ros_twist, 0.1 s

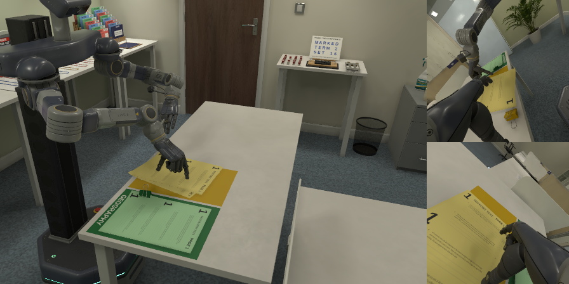R 524 -120 807, -8 -4 -100, 100 -4 -7, 72, tips 15 -12 123, 15 106 123, 6 44 74, -9 40 66, -21 39 60. L 386 124 848, 3 -21 -98, -22 95 -21, 96, tips 15 36 107, 21 -130 107, 4 -130 108, -12 -131 104, -31 -125 83. Base. Camera 967 -1122 1490, -25 86 -45, 96 29 3

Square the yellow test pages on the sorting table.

right_twist: {linear: {x: 0.038, y: -0.106, z: -0.003}, angular: {x: 0.10, y: 0.25, z: -0.11}}
right_gripper: {position: 0.072}
right_thumb: {thumb_x: 0.000, thumb_y: 0.000, thumb_z: 0.000}
right_index: {index_x: 0.000, index_y: 0.000, index_z: 0.000}
right_middle: {middle_x: 0.000, middle_y: 0.000, middle_z: 0.000}
right_ring: {ring_x: 0.000, ring_y: 0.000, ring_z: 0.000}
right_little: {little_x: 0.000, little_y: 0.000, little_z: 0.000}
left_twist: {linear: {x: 0.034, y: -0.031, z: -0.002}, angular: {x: 0.10, y: 0.10, z: 0.71}}
left_gripper: {position: 0.096}
left_thumb: {thumb_x: 0.000, thumb_y: 0.000, thumb_z: 0.000}
left_index: {index_x: 0.000, index_y: 0.000, index_z: 0.000}
left_middle: {middle_x: 0.000, middle_y: 0.000, middle_z: 0.000}
left_ring: {ring_x: 0.000, ring_y: 0.000, ring_z: 0.000}
left_little: {little_x: 0.000, little_y: 0.000, little_z: 0.000}
cmd_vel: {linear: {x: 0.000, y: 0.000}, angular: {z: 0.00}}
